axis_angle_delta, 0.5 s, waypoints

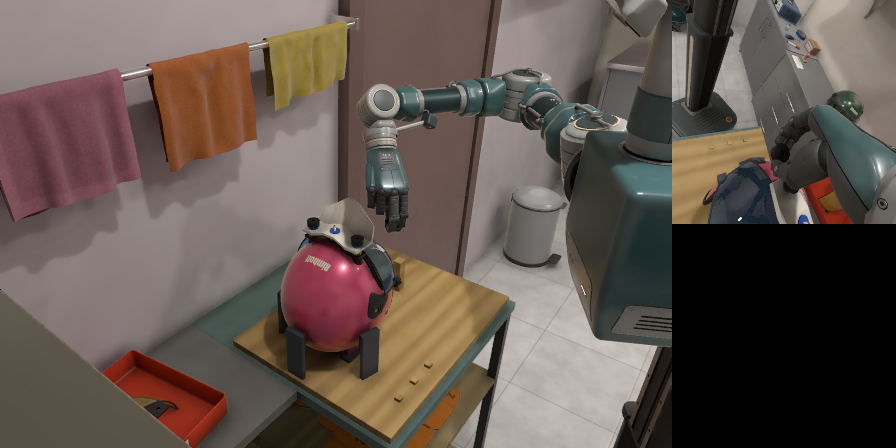R 368 -272 1123, 1 1 -100, -31 95 1, 19, tips 15 30 124, 23 64 125, 6 64 125, -10 42 56, -22 41 51. Base. Camera 330 646 1639, 14 -86 -50, -99 -16 0

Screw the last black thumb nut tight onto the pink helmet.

position: 11.0 -2.3 1.5; rotation: -0.03 -0.02 1.00 19.0; gripper: 0.5; thumb: 0.1 1.5 -0.5; index: -0.1 -0.7 -0.2; middle: 0.0 -1.0 -0.4; ring: 0.0 -0.1 0.0; little: 0.1 0.0 0.0
base: 0.0 0.0 0.0
